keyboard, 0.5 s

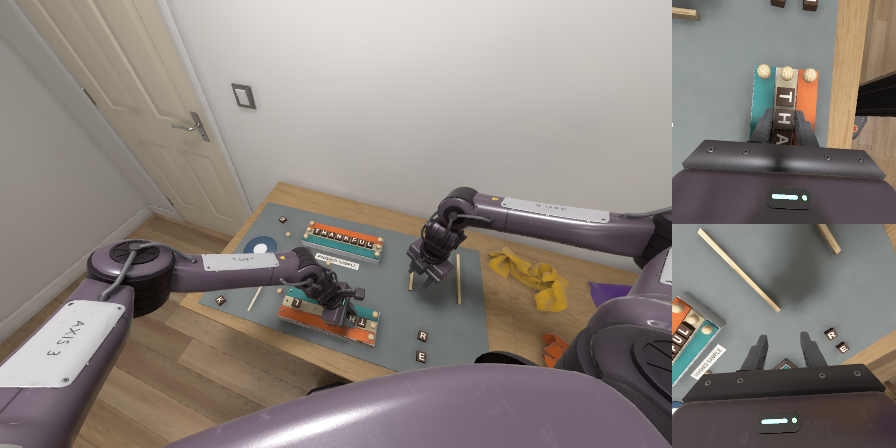R 246 630 320, 0 100 0, 55 0 -83, 47. L 47 716 228, 45 89 -13, -29 0 -96, 31. Base. Head -14 50. Camera 1577, 0 77 64, 100 0 0

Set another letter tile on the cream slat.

L> a45 r40 w8 k6 q14 j5 z7
